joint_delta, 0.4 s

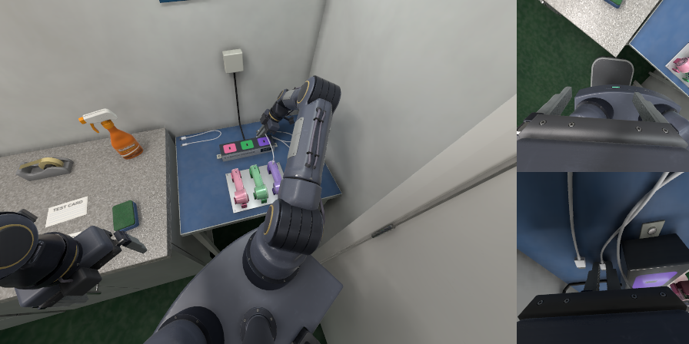R joints 54 54 9 61 12 59 67, 488 -526 16, 30 43 -85, -82 57 0, 11. L joints -35 -6 4 121 -16 78 45, 252 124 308, 0 0 -100, 2 -100 0, 110. Torso joints 537. Base. Head -45 58. Camera 21 -50 737, 38 -38 -85, -71 -71 0

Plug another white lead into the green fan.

R436434465468469568573490 L500499500501500500500500 B500500500 E501500
